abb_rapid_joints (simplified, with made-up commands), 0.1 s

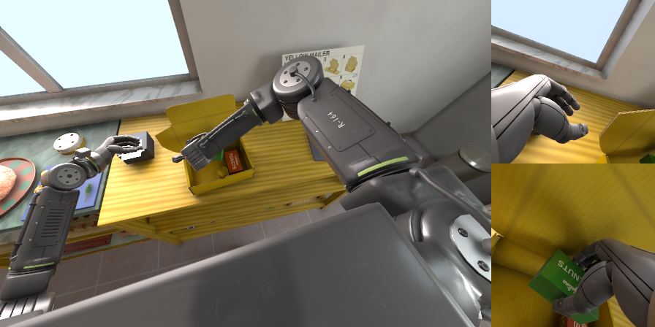R joints 91 6 -122 98 42 -81 126, 524 5 112, 16 -5 -98, 94 -28 17, 51, tips 13 6 104, 17 69 105, 3 70 105, -10 69 102, -24 75 92. L joints 12 43 -9 100 75 -40 40, 566 234 188, 22 -85 -47, -97 -25 0, 22, tips 13 -22 105, 18 -57 105, 3 -57 105, -11 -57 102, -23 -59 92. Torso joints 797. Base. Head -17 58. Camera 120 -18 632, 50 -16 -85, -29 -96 0
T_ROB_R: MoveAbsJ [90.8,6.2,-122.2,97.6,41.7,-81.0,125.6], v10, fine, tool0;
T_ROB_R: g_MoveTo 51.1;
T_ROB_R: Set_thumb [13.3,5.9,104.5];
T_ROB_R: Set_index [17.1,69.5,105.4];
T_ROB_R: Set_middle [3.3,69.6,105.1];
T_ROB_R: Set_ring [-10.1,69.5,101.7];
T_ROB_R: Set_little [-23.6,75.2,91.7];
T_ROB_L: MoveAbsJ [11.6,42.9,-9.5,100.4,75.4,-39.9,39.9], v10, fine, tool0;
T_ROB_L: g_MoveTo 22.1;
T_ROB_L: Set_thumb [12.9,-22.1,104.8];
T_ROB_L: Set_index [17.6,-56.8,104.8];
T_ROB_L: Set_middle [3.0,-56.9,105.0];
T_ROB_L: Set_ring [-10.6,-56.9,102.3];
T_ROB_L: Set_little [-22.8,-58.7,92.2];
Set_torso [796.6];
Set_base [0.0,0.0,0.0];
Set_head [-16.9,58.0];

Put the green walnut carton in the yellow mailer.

T_ROB_R: MoveAbsJ [87.9,5.6,-123.8,95.1,38.8,-78.9,125.7], v150, fine, tool0;
T_ROB_R: g_MoveTo 36.1;
T_ROB_R: Set_thumb [13.2,18.5,103.6];
T_ROB_R: Set_index [16.9,63.2,105.2];
T_ROB_R: Set_middle [3.4,66.6,104.3];
T_ROB_R: Set_ring [-9.7,67.0,101.4];
T_ROB_R: Set_little [-23.5,75.3,91.7];
T_ROB_L: Set_thumb [13.0,-22.2,104.9];
T_ROB_L: Set_index [17.6,-57.3,105.1];
T_ROB_L: Set_ring [-10.6,-57.4,102.6];
T_ROB_L: Set_little [-22.8,-58.9,92.2];
Set_base [0.0,-0.1,0.0];
Set_head [-17.1,57.9];
